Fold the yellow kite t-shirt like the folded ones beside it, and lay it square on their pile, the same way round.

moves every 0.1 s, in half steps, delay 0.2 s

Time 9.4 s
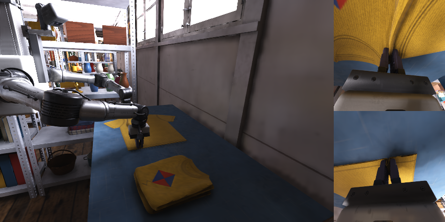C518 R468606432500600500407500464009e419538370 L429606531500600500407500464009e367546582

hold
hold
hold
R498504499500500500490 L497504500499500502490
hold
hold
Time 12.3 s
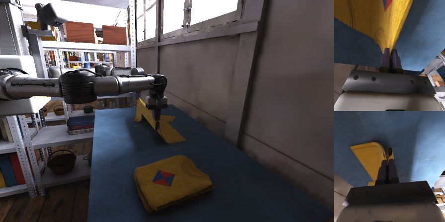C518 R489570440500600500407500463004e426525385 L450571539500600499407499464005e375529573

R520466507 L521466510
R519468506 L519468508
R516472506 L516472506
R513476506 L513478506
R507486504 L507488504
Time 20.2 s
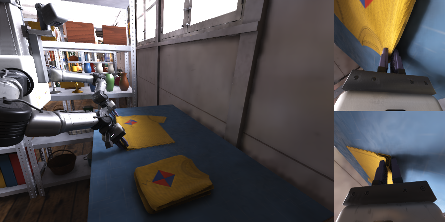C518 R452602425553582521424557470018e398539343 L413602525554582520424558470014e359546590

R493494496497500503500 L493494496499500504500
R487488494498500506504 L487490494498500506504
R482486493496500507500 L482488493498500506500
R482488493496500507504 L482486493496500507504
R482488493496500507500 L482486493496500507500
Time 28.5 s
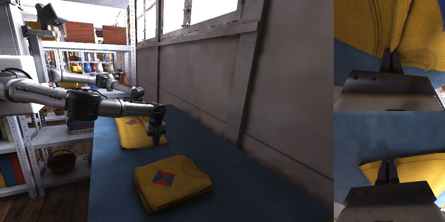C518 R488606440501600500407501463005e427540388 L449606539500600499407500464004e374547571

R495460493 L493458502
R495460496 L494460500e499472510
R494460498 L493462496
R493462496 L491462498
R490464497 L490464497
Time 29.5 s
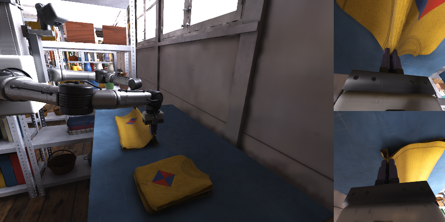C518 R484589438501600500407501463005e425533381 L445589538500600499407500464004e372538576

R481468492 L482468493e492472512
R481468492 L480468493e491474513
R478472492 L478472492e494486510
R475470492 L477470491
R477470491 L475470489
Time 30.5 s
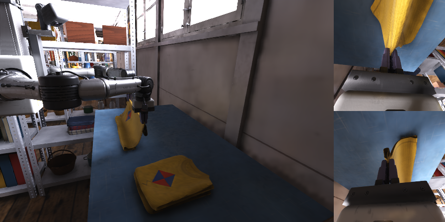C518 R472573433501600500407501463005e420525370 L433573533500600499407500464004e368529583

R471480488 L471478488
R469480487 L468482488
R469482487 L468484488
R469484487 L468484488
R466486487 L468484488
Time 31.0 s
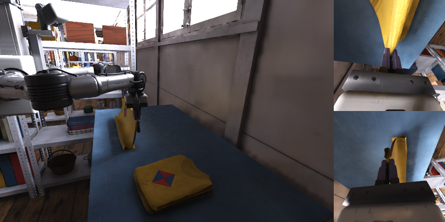C518 R464567430501600500407501463005e416523364 L425567530500600499407500464004e365526586

R466486487 L468486488
R466488487 L466488487
R466488487 L466490487e491484508
R466490487 L465490486e492484506
R468492488 L466492487e495490503
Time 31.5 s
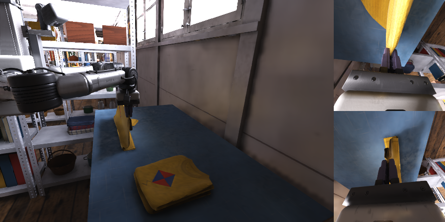C518 R456564427501600500407501463005e412523358 L417564527500600499407500464004e363525588

R479496490e488492487 L478494492e497500503
Re495492496
hold
hold
R499500502
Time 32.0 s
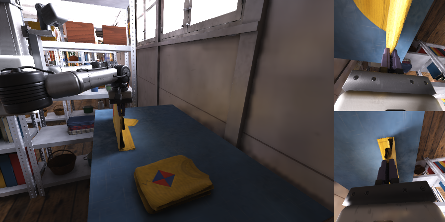C518 R449562424501600500407501463005e408522354 L410562524500600499407500464004e361523590

hold
hold
hold
hold
hold
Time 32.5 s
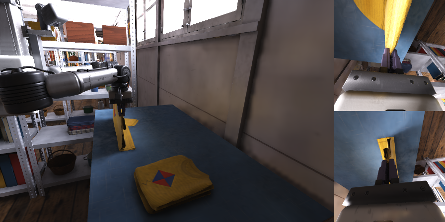C518 R449562424501600500407501463005e408522354 L410562524500600499407500464004e361523590

hold
hold
hold
hold
hold
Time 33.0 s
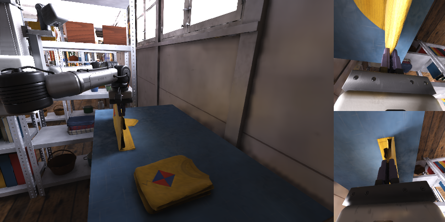C518 R449562424501600500407500463005e408522354 L410562524500600499407500464004e361523590

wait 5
R506512502499500504500 L506512502500500503500
R512522505498500506500 L512524505499500504500
R516528506498500506500 L516528506498500506500
R516526506498500506500 L516526506498500506500
R516524506498500506500 L516524506498500506500
R519522506498500506500 L519522506498500506500
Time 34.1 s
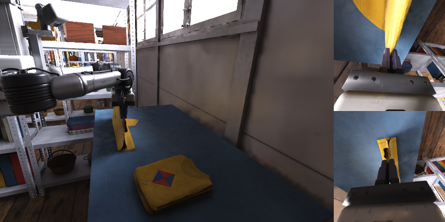C518 R451566425497600499407497463005e410523356 L412566525497600499407497464004e362525589

R520522507496502507500 L520522507496500507500
R519524508496502507500 L519524508498500509500
R519524508496500507500 L519524508499500507500
R518524507496498507500 L518524507498500506500
R517526504496500507500 L518526507496500507500
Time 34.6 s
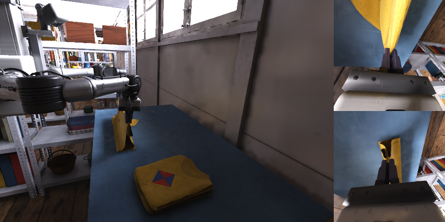C518 R456572427491599496407490464005e414525361 L417572527490599496407490464004e364530587

R518526507498500506500 L518526507496500507500
R518524507498500506500 L516526506498500509500
R518524507496500507500 L516526506498500509500
R516526506498500509500 L516526506496500507500
R516526506498500509500 L516524506496500507500
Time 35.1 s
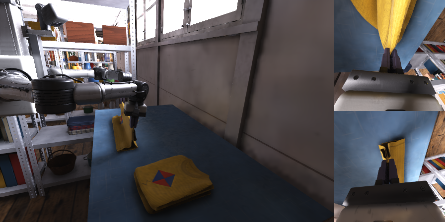C518 R461579429484599493408483464005e418527367 L422579529484598494408482464004e367534584

R516526506496500507500 L515524507496500507500e508510488
R518524507496500507500 L518524507496500507500e509508487
R518524507498500506500 L519524508498500506500
R518526507496500507500 L518526507498500509500
R520520507496500507500 L518522507498500509500
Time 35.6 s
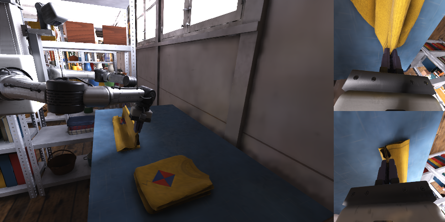C518 R465585431477597491410475465005e422529375 L426585531477597490410475465004e369537581

R522522508496500507500 L520522507498500509500
R522522508496500507500 L522520508498500509500
R520520507498500509500 L522520508496500507500
R522518508497500510500 L522520508496500507500
R523518509495500509500 L523520509497500510500
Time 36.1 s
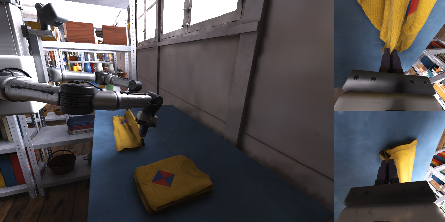C518 R471592433470595488412467466004e426534383 L432591533469594488412467466004e373541575

R525518511495500509500 L523518509497500510500
R523516509496500507500 L523514509498500509500
R513510506498500506500 L513508506498500506500
L504504501
hold
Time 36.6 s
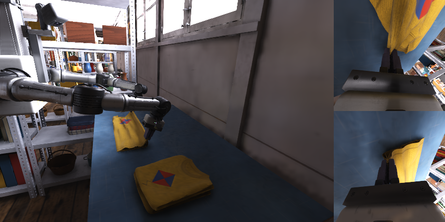C518 R477596435461591485415459467004e429538396 L438596535461591485415459467004e378544565

hold
hold
hold
hold
hold
hold
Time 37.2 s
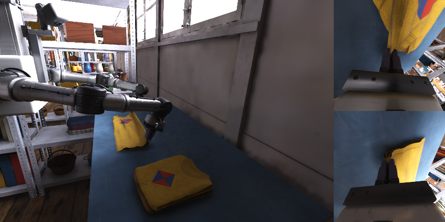C518 R477597435461591485416458467004e429538397 L438597535461591484416458467004e378545564

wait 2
R498500499
R495500496 L496500499 B502500500
R491500495e498492487 L490500497 B505500500
R488500495e499488486 L487500494 B508500500
R485498495e496492480 L484498494 B510500500
R480500493 L481498494 B511500500
R477500491 L477500491 B513500500
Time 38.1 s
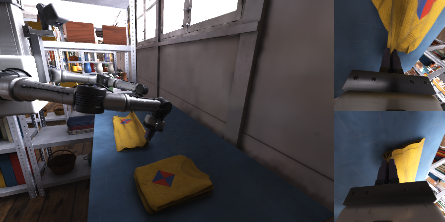C518 R477597435461591485415458467004e431537396 L438597535461591485416458467004e379545567

R473502488 L472502489 B514500500
R473498488 L472500489 B515500500
R472500489 L474498491 B516500500
R471500488 L471500488 B516500500
R471500488 L471500488 B516500500
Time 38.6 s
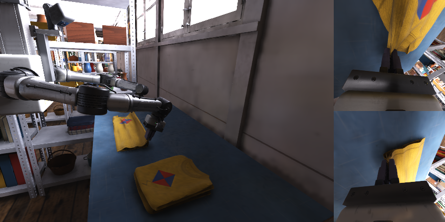C518 R477597435461591484415458467004e435536390 L438597535461591485415458467004e382545575

R471500488 L472500489e489498519 B515500500
R472500489e491494474 L472500489e490496518 B515500500
R475500492 L474498491 B513500499
R478498492 L478498492 B512500499
R481500492 L481500492 B511500500
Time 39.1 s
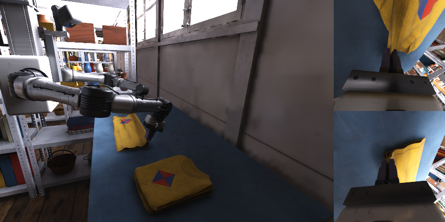C518 R477597435461591485415458467004e440536385 L438597535461591485416458467004e386546583

R484500491 L484502494 B509500500
R488500495 L490500497 B506500500
L493500496 B504500500
L494500498
R498500499
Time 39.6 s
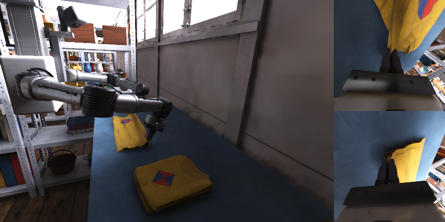C518 R478597435461591485415458467004e443535383 L439597535461591485415458467004e389546588

hold
hold
hold
hold
hold
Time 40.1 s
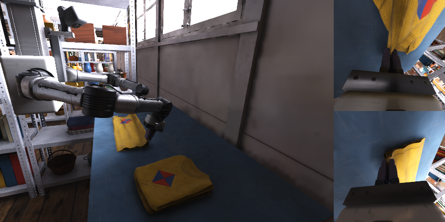C518 R477597435461591485416458467004e443535383 L438597535461591484416458467004e390546588

hold
hold
R506504502499500504500 L506504502499500504500
R513510506498500509500 L513510506497500510500
R518512507497500510500 L518512507495500512500
R518512507494500510500 L516512506495500509500
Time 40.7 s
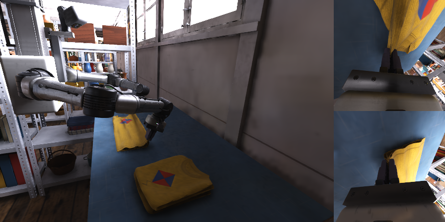C518 R478597435459590484416456468004e443535384 L439597536459590484416456468004e390546588

R516512506495500509500 L516512506496500507500
R515512507496500507500 L516512506498500509500
R516510506496500507500 L518510507498500509500
R519510506496500507500 L519510506498500509500
R518512507498500509500 L518512507496500507500
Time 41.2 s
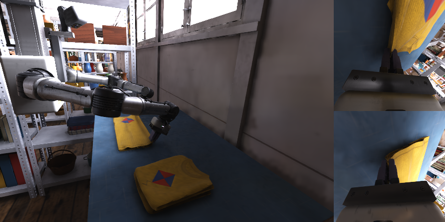C518 R483600437451585481420448470004e447538392 L444600537451585481421447469004e393549582

R515512507498500506500 L515512505498500506500
R509506502497500503500 L507506504499500504500
hold
R501500498
hold
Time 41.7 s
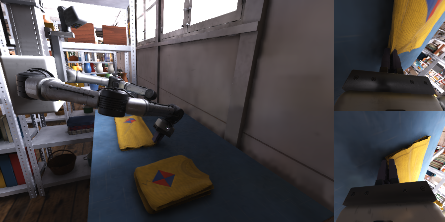C518 R486603438447582479423443471004e449541400 L447602539446582479424442470004e396551576

hold
L502500501
R500500500502500501508 L502500501500500500510
L500500500500500500508
R500498500500500500519 L500498500500500500520
R502496501 L500496500
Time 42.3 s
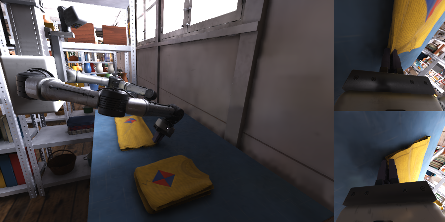C518 R486603438446582480424443471004e449541400 L447603539447582479424443470004e397551576

R502496501 L502496501
hold
R500498500500498500505 L500498500500500500510
R504494501501498498500 L504496501501500498500
R512490505501500496503 L512492505501500496504
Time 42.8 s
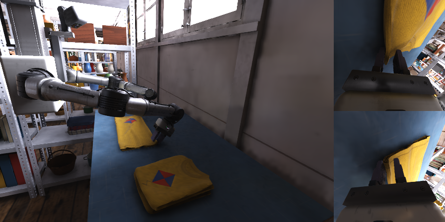C518 R487602439447582479423443471028e449541400 L448602539447582479424443470028e397550576

R519488508502502494500 L518488507502500494500
R519488508504500493505 L520486507504500493504
R518488507502500491500 L520486507502500491500
R519488506502500491506 L519488506502500491507
R513482503506500487500 L512482505506500487500
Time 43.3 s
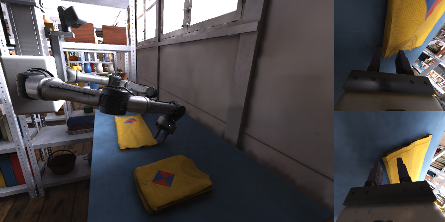C518 R490599440451585481421447469036e449540402 L451599540451585481421447469036e397548575

R503472503510500479507e491470458 L504472501510500479507
R498464499509500474500 L497466500509500474500e481466544
R496464499509500474500 L496466499509500474500
R497474500507500482500 L497474500507500482500
R500490500504500493500 L500490500
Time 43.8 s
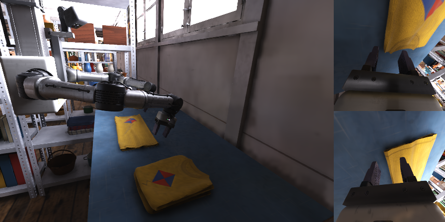C518 R492593441466593486413463466050e448534396 L453593541466593486413463466050e396543580

hold
L500498500
hold
R498500506500496500500 L494500492501496498500
R497500513503488500500 L487500481503488497500
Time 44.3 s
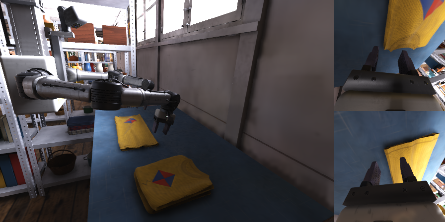C518 R492590441471595489411469466050e447532391 L453590541471595488412469466050e394540583

R495500522504482498500 L484498473504482498500
R493500523504480498503 L482498469504480498500
R492498528504478498500 L481500463504478498500
R491500529504476498500 L478500461504476498503
R488500532505474497500 L478500458504474498500
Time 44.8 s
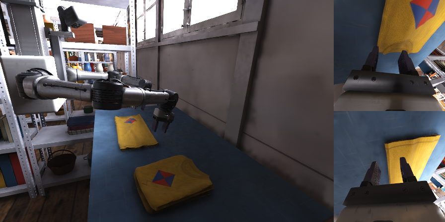C518 R491590445474596488416471453050e447532392 L449590535474596488416472453050e393540585

R487500531507472498500 L479500456504472498500e500496500
R487500534507470498500 L479502453505470497500e503496497
R487502534507468498500 L479500453507470498500e508494491
R485502537505468497500 L479500451507468498500
R485502537505468497500 L479502451505466497500
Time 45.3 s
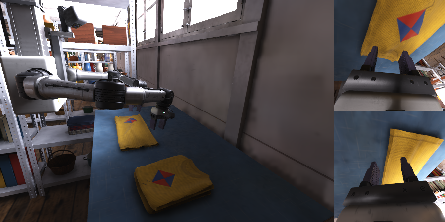C518 R488590454479597487431476432053e448532395 L444590523480597487430476432053e393540585

R483502538508466497503 L479504451505466497500
R482504540508466497500 L480504449507466498503
R480504538507466498500 L482504448507466498500
R480504538507466498504e504496517 L483504449507464498500
R480504538508464497500 L483504452507464498500
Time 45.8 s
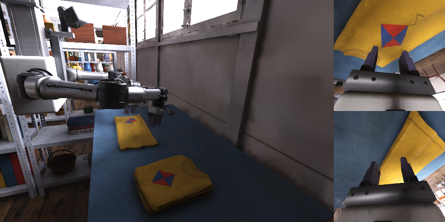C518 R483591464486598488454483413053e449533399 L438591510486598488454483413053e395540581

R479504540508464497500 L485504453505466497500
R478506539507466498500 L486506451507466495500
R479506537508468497500 L485506453508466497500
R480506536507468495500 L486504454507466498500
R479506534505468497503 L489504457505468497503
